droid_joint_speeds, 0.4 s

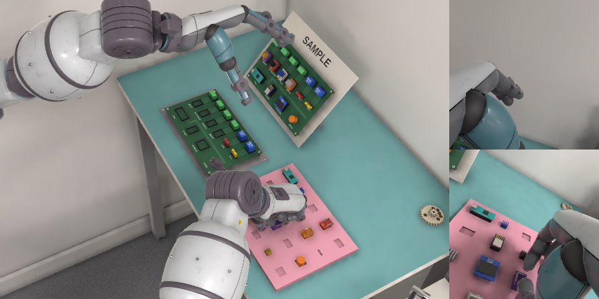R joints 24 36 -19 96 11 -74 53, 694 -401 849, 4 2 -100, 85 -53 3, 4, tips 24 40 133, 27 75 135, 8 55 93. L joints 62 -1 -50 97 15 -70 83, 710 -326 1265, 21 -72 -66, -97 -10 -21, 119, tips 21 14 152, 30 -130 154, 6 -130 154. Torso joints 568. Base. Camera 35 -747 1988, 51 38 -77, 60 -80 0

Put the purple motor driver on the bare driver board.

[-0.01, -0.01, 0.00, -0.01, -0.01, 0.01, 0.00, 0.97, 0.000, 0.000, 0.000, 0.000, 0.000, 0.000, 0.000, 0.000, 0.000, 0.00, 0.00, 0.00, 0.00, 0.00, 0.00, 0.00, 0.00, 0.000, 0.000, 0.000, 0.000, 0.000, 0.000, 0.000, 0.000, 0.000, 0.000, 0.000, 0.000, 0.000]
